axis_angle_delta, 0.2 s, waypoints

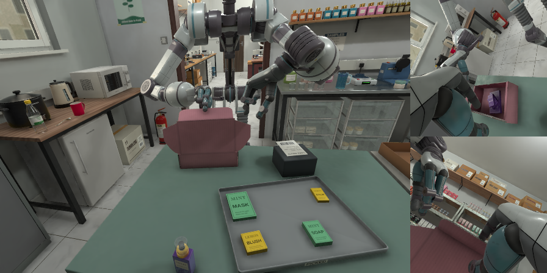R 667 -104 211, 86 6 -51, 51 4 86, 22, tips 21 30 153, 22 90 154, 9 54 92. L 716 76 229, 30 -29 -91, 69 72 -1, 20, tips 21 -30 154, 23 -86 155, 9 -55 93. Base. Camera 1409 -10 479, -89 -12 -45, -10 99 -7

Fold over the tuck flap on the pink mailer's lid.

right position: -0.4 0.0 1.9; rotation: -0.05 1.00 0.00 5.0; gripper: 2.1; thumb: 0.0 0.0 -0.1; index: 0.0 -0.2 0.0; middle: 0.0 0.0 -0.1
left position: 0.0 0.0 -0.1; gripper: 2.0; thumb: 0.1 -0.1 -0.1; index: -0.1 -0.1 0.0; middle: 0.0 0.0 0.0
base: 0.0 0.0 0.0
